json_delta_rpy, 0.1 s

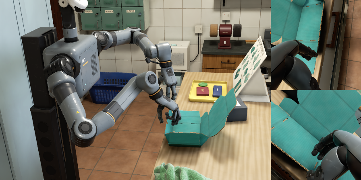R 512 -94 941, -11 -1 -99, 98 14 -11, 35, tips 17 21 123, 26 73 125, 6 73 125, -13 40 67. L 451 180 960, -27 26 -93, -65 66 38, 96, tips 17 13 122, 29 -102 125, 6 -107 124, -13 -40 67. Base. Camera 748 -1454 1688, -24 89 -39, 97 24 -5

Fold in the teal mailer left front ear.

{"right": {"position": {"x": -1.9, "y": 1.9, "z": -12.1}, "grip": 0.37}}
